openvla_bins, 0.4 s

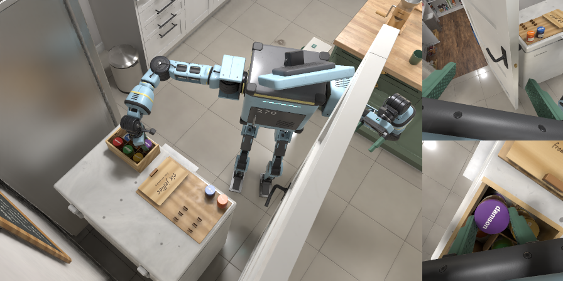R -334 17 1835, 18 45 87, 12 87 -48, 49. L 627 2 1502, -67 73 15, -42 -54 73, 110. Base. Camera 2589, 2 -48 -88

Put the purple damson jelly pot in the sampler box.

127 141 153 128 128 128 91 128 128 128 128 128 128 255 128 128 128
